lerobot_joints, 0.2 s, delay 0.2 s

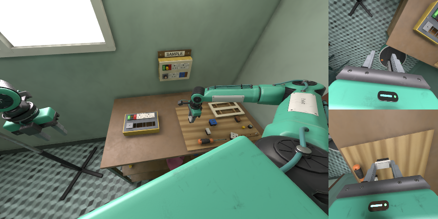R joints 70 73 -93 117 74 -73 -28, 459 -383 114, 0 0 -100, 96 -27 0, 43. L joints 88 59 -81 119 93 -97 59, 496 277 317, 0 1 -100, -1 -100 -1, 48. Torso joints 705. Base. Head -24 49. Camera 125 -33 713, 60 -27 -75, -41 -91 0
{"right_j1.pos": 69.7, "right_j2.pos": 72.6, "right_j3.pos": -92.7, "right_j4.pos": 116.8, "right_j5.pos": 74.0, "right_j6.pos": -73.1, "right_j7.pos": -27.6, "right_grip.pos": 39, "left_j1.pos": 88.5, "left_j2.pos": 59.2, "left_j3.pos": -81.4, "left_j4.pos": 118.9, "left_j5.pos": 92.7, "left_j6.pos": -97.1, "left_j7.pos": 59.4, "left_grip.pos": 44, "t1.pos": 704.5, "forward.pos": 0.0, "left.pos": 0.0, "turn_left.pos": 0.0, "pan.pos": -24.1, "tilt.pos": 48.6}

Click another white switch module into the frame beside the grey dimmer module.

{"right_j1.pos": 69.9, "right_j2.pos": 58.9, "right_j3.pos": -90.6, "right_j4.pos": 114.2, "right_j5.pos": 73.0, "right_j6.pos": -78.1, "right_j7.pos": -16.7, "right_grip.pos": 30, "left_j1.pos": 88.5, "left_j2.pos": 59.3, "left_j3.pos": -81.3, "left_j4.pos": 119.0, "left_j5.pos": 92.7, "left_j6.pos": -97.1, "left_j7.pos": 59.4, "left_grip.pos": 44, "t1.pos": 704.6, "forward.pos": 0.1, "left.pos": 0.0, "turn_left.pos": 0.0, "pan.pos": -24.0, "tilt.pos": 48.7}
